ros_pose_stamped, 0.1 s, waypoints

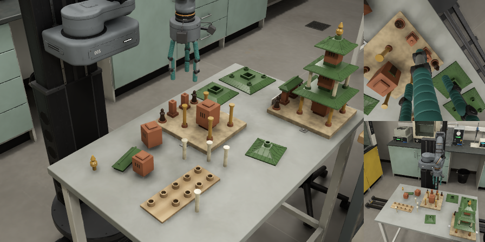R 352 190 167, 0 1 -100, -100 -6 0, 72. Camera 1225 -765 856, -56 60 -57, 73 68 0
pose: {position: {x: 0.3518, y: 0.1904, z: 0.1668}, orientation: {x: -0.727, y: 0.687, z: 0.001, w: 0.003}}
gripper: {position: 0.0723}

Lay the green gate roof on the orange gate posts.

pose: {position: {x: 0.3661, y: 0.1067, z: 0.1840}, orientation: {x: -0.744, y: 0.669, z: 0.000, w: -0.001}}
gripper: {position: 0.0774}
